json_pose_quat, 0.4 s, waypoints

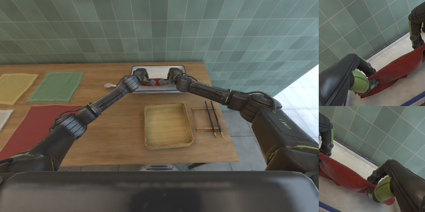R 645 -67 45, 38 15 -91, 92 4 39, 1, tips 15 30 124, 24 46 124, 6 46 125, -10 42 57, -21 41 52. L 643 84 42, 37 -15 -92, -92 5 -38, 0, tips 16 -37 125, 24 -51 125, 7 -50 127, -10 -43 57, -22 -41 52. Base. Head 0 57. Camera 94 0 586, 54 0 -84, 0 -100 0
{"right": {"position": [0.645, -0.067, 0.045], "rotation": [0.087, 0.668, 0.714, 0.189], "gripper": 0.001, "thumb": [0.015, 0.030, 0.124], "index": [0.024, 0.046, 0.124], "middle": [0.006, 0.046, 0.125], "ring": [-0.010, 0.042, 0.057], "little": [-0.021, 0.041, 0.052]}, "left": {"position": [0.643, 0.084, 0.042], "rotation": [0.086, -0.662, 0.721, -0.186], "gripper": 0.000, "thumb": [0.016, -0.037, 0.125], "index": [0.024, -0.051, 0.125], "middle": [0.007, -0.050, 0.127], "ring": [-0.010, -0.043, 0.057], "little": [-0.022, -0.041, 0.052]}, "base": [0.000, 0.000, 0.000], "head": [-0.002, 0.999]}

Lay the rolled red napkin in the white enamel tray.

{"right": {"position": [0.635, -0.067, 0.042], "rotation": [0.114, 0.661, 0.710, 0.215], "gripper": 0.000, "thumb": [0.016, 0.036, 0.123], "index": [0.022, 0.043, 0.123], "middle": [0.006, 0.043, 0.123], "ring": [-0.010, 0.043, 0.057], "little": [-0.022, 0.041, 0.052]}, "left": {"position": [0.632, 0.083, 0.039], "rotation": [0.112, -0.655, 0.717, -0.209], "thumb": [0.016, -0.045, 0.122], "index": [0.023, -0.047, 0.124], "middle": [0.006, -0.043, 0.123], "little": [-0.021, -0.041, 0.052]}}
